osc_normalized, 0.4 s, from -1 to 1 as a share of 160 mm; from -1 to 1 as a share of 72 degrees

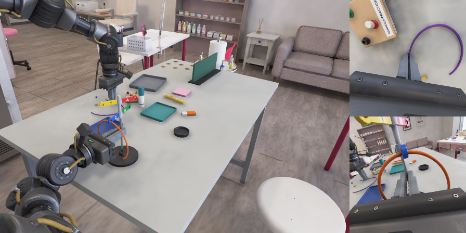R 487 148 100, 91 42 0, 42 -91 0, 6. L 583 530 12, 0 0 -100, -82 -57 0, 3. Base. Camera 297 -445 508, 47 73 -50, 86 -51 6

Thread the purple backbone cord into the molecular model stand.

[0.000, 0.000, 0.000, 0.000, 0.000, 0.000, 1.00, -0.069, -0.045, 0.306, 0.000, 0.000, 0.000, 1.00, 0.000, 0.000, 0.000]
